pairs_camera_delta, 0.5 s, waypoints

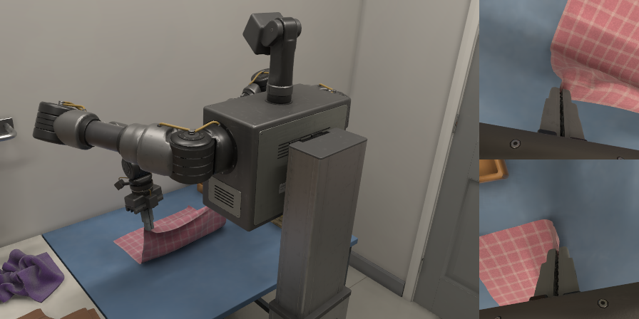R -59 135 1666, -1 95 31, 70 23 -68, 2. L -282 206 1457, 8 92 38, 61 -35 71, 2. Base. Camera 1755, 4 -91 -41

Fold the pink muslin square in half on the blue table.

R: position x=-6 y=-14 z=+1 rotation rx=-0.1 ry=+0.0 rz=+0.0 grip=+1 | L: position x=-5 y=-10 z=-2 rotation rx=-1.9 ry=-17.3 rz=-7.3 grip=-1 | base forward=+0 left=+0 turn_left=+0.0
